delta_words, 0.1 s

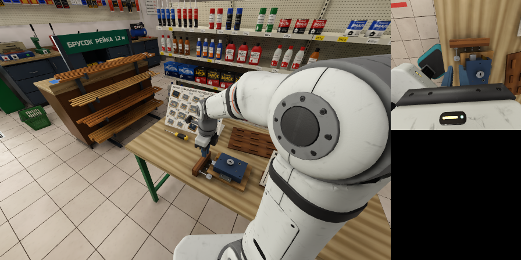R 44 478 421, 0 100 1, 50 -1 87, 14. Base. Camera 668, 0 64 77, 100 0 0

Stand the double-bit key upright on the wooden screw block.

R down 22 tipaway 0
